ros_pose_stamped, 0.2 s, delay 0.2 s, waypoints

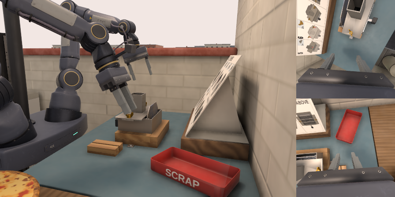R 494 -120 1004, 47 0 -88, 0 -100 -1, 36. L 407 265 1064, 34 -1 -94, -92 -20 -33, 70. Camera 720 -690 1154, -28 94 -20, 96 29 1
right_pose: {position: {x: 0.4942, y: -0.1196, z: 1.0042}, orientation: {x: -0.971, y: 0.001, z: -0.241, w: 0.002}}
right_gripper: {position: 0.0356}
left_pose: {position: {x: 0.4069, y: 0.2650, z: 1.0636}, orientation: {x: -0.763, y: 0.624, z: -0.136, w: 0.103}}
left_gripper: {position: 0.0697}

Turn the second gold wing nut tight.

right_pose: {position: {x: 0.4939, y: -0.1180, z: 1.0046}, orientation: {x: -0.972, y: 0.006, z: -0.237, w: 0.001}}
left_pose: {position: {x: 0.4029, y: 0.2786, z: 1.0736}, orientation: {x: -0.756, y: 0.621, z: -0.164, w: 0.124}}
